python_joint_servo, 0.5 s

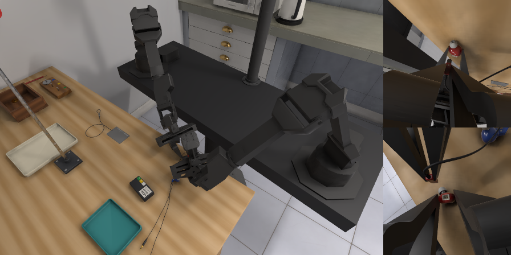R joints 60 41 83 25 24 150, 331 71 14, 13 57 -81, 94 -32 -7, 18. L joints 32 34 101 64 65 -125, 338 99 48, -41 -71 -58, 88 -47 -5, 5. Camera 651 428 688, -48 -48 -73, -69 72 -2
right.servo_j([1.050, 0.717, 1.445, 0.433, 0.416, 2.626])
right.gripper.move(0.018)
left.servo_j([0.561, 0.585, 1.770, 1.125, 1.129, -2.181])
left.gripper.move(0.005)

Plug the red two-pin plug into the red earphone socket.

right.gripper.move(0.017)
left.servo_j([0.569, 0.608, 1.787, 1.245, 1.101, -2.262])
left.gripper.move(0.004)
